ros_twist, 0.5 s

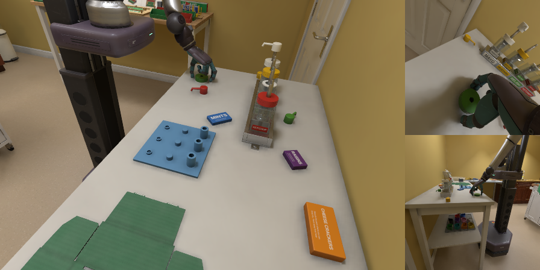R 343 184 875, 0 0 -100, 100 5 0, 70, tips 15 4 124, 24 89 125, 6 90 125, -10 40 66, -22 39 60. Base. Camera 582 -708 1289, -18 76 -63, 96 28 7

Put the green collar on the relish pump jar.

twist: {linear: {x: 0.000, y: 0.000, z: 0.000}, angular: {x: 0.00, y: 0.00, z: 0.00}}
gripper: {position: 0.051}
thumb: {thumb_x: 0.001, thumb_y: 0.021, thumb_z: 0.000}
index: {index_x: 0.000, index_y: -0.021, index_z: 0.000}
middle: {middle_x: 0.000, middle_y: -0.020, middle_z: 0.000}
ring: {ring_x: 0.000, ring_y: 0.000, ring_z: 0.000}
little: {little_x: 0.000, little_y: 0.000, little_z: 0.000}
cmd_vel: {linear: {x: 0.000, y: 0.000}, angular: {z: 0.000}}
